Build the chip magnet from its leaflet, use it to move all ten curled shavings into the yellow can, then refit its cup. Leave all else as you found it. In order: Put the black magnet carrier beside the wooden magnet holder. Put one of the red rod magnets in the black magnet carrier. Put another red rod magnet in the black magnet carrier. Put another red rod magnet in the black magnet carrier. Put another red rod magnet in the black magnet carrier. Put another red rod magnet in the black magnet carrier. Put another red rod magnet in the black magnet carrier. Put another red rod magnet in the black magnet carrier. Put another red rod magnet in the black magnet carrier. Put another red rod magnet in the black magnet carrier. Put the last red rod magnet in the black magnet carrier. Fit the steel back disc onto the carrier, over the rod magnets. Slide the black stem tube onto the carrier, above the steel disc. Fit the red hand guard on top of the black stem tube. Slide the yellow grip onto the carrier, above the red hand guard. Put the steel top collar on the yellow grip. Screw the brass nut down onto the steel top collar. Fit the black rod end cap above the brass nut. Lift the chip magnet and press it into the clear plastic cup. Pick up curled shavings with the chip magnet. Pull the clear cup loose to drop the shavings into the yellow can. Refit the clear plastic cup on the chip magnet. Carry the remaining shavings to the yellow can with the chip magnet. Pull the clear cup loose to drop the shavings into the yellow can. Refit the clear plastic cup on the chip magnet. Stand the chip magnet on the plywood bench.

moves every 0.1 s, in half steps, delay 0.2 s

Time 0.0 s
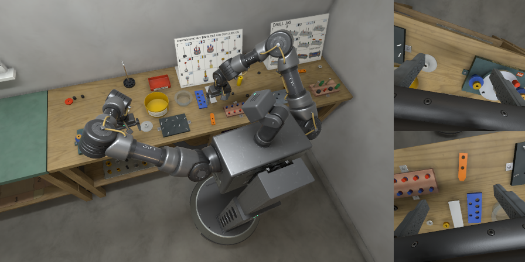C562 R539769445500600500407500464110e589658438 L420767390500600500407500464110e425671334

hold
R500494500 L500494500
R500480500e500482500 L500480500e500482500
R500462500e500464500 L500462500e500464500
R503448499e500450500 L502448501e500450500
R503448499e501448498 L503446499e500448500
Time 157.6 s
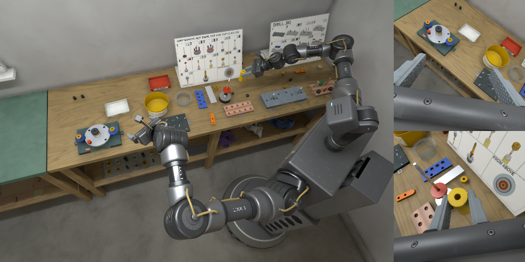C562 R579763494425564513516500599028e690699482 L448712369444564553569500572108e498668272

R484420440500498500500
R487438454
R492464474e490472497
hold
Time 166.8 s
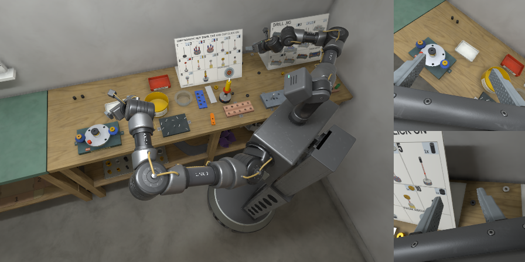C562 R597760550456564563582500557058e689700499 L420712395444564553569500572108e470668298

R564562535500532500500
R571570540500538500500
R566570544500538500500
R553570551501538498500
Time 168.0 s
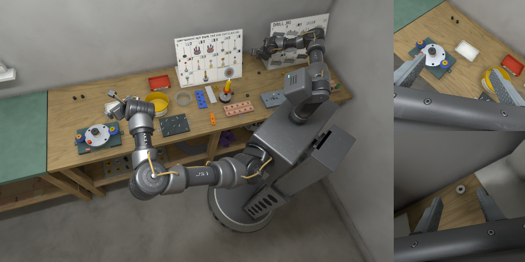C562 R618795577503564576600500496058e666710508 L420712395444564553569500572108e470668298

R499508508500506500500
hold
hold
hold
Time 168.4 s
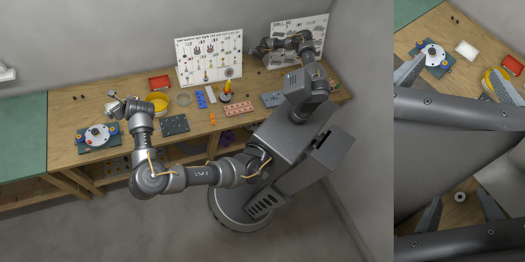C562 R618801584512564576599500485058e655715510 L420712395445565553569500572108e470668298

R500510513500500500492
R501520523500500500485
R501528530
R500528527500500500483
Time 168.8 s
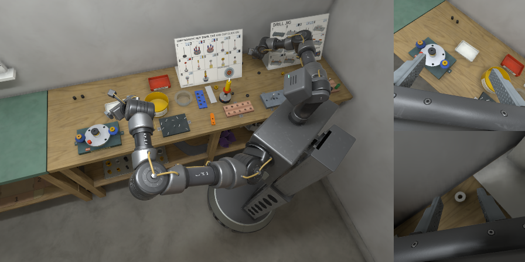C562 R618801584512564576599500484058e654715510 L420712395445564553569500572108e470668298

R500526519
R501522509500500500494
R500520500
R501516498
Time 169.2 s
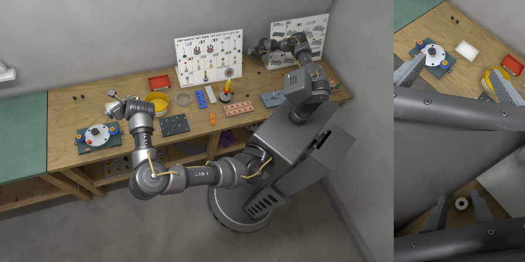C562 R618807589512564576599500484039e650719510 L420712395445565553569500572108e470668298

R500510500
R500504500
hold
R501500498500500500467
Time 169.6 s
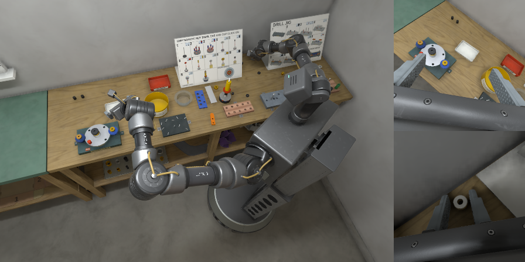C562 R618810590512564576599500484033e649721509 L420712395445564553569500572108e470668298

hold
hold
hold
hold
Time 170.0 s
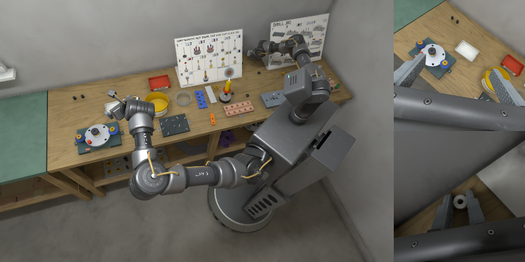C562 R618810589512564576599500484022e649721509 L420712395445564553569500572108e470668298

hold
R500476500
R499452497500498500500
R494440486500490500500
R491448468500480500500
R485458449500468500500
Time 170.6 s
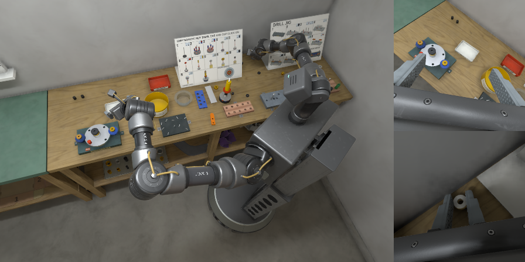C562 R618806589512564576599500485022e651719510 L420712395445565553569500572108e470668298

R480466437500462500500
R476468429500458500500e591482479
R478468426500456500500e592484475
R478466426499456502500e589490470
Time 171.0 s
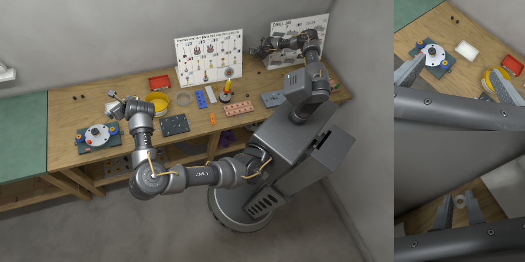C562 R615797581499564577600500502022e664711509 L420712395445564553569500572108e470668298

R476468425499456502500e584496468
R476468425501456503500
R476468425502454501500
R478468426500454500500
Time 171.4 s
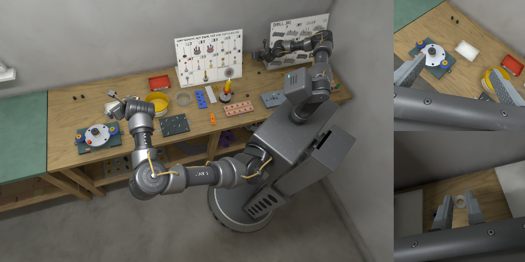C562 R611791567477565573595500530022e680709503 L420712395445565553569500572108e470667298

R478466426500456500500
R476466423499456502500
R475466422499456502500
R472468424500456500500
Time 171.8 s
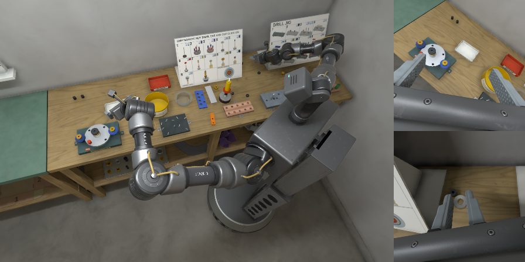C562 R607785552457564564583500556022e693709497 L420712395445565553569500572108e470667298

R469468425500456500500
R464468428500456500500
R462468429498456499500
R457468432498456499500
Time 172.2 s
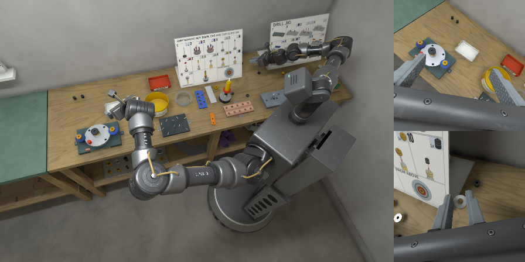C562 R602779538441564549563500577022e700708492 L420712395445564553569500572108e470667298

R455468431500456500500
R452468432500456500500
R452468434500456500500
R452468434498456499500
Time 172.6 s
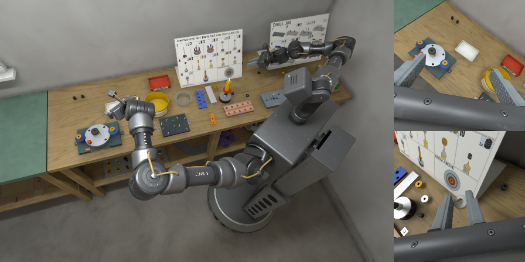C562 R594773524429564530539500592022e701707491 L420712395444564553569500572108e470667298

R454468435500456500500
R454468433500456500500
R454468435500456500500e463484524
R454466433500456500500e456480526
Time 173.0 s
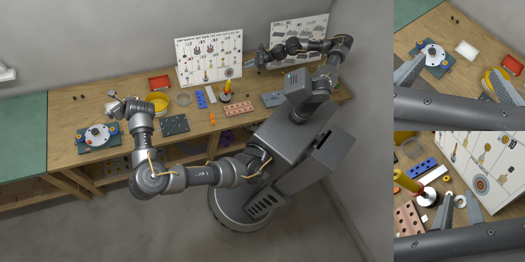C562 R585766512424564508510500599022e697706494 L420712395444564553569500572108e470667298

R454466435500456500500e453478529
R456468433498458499500e449478528
R458470436498458499500e447478529
R465472445500464500500e449480521
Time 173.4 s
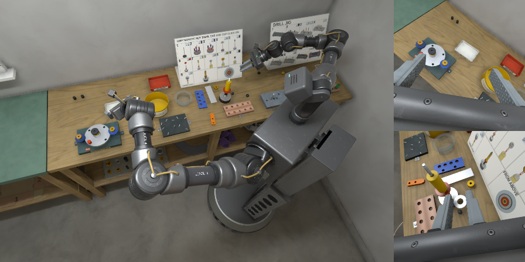C562 R576760499425564486481499598022e689703499 L420712395444564553569500572108e470667298

R474480458500472500500e459484516
R485488476500484500500
hold
hold
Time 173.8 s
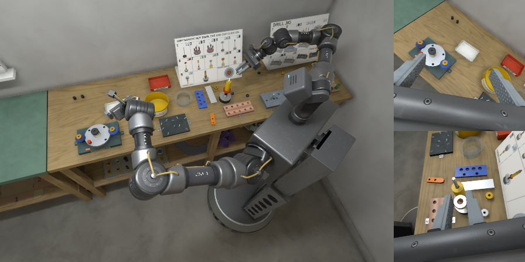C562 R569755488430565468458500591022e680699503 L420713395445565553569500572108e470668298

hold
hold
R480500491
R458502480
